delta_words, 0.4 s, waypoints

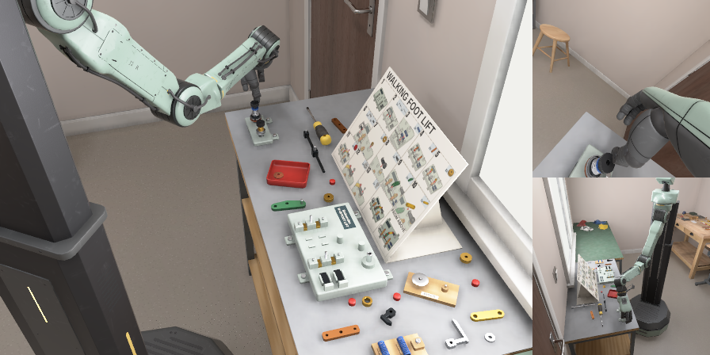R -88 876 1447, 0 100 3, -25 -3 97, 54, tips 12 22 148, 31 95 150, 8 95 150, -13 49 80. Base. Camera 965, -3 65 76, 100 5 0

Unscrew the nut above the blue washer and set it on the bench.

R left 11 down 2 near 20 tipaway 0 open 5t513494501i500500500m500499500r500500500 B500500501
